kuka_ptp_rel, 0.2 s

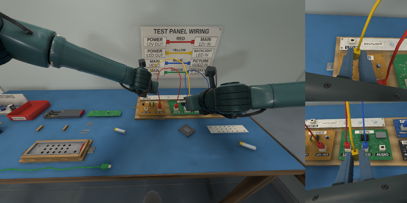R joints 122 50 -116 133 -133 67 82, 492 -158 929, 81 7 -58, 18 -97 13, 12. L joints 125 12 -127 98 -120 53 92, 602 30 922, 81 -3 -59, -13 -98 -12, 12. Torso joints 236. Base. Head 0 34. Camera 118 0 1182, 83 0 -56, 0 -100 0

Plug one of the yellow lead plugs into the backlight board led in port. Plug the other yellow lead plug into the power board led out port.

R: PTP_REL {A1 -4.19, A2 -2.62, A3 -0.95, A4 0.11, A5 -9.63, A6 3.39, A7 12.01}
R: GRIP(0.0)
L: PTP_REL {A1 -5.12, A2 -2.85, A3 -0.60, A4 -2.77, A5 -9.36, A6 3.21, A7 11.91}
L: GRIP(0.0)
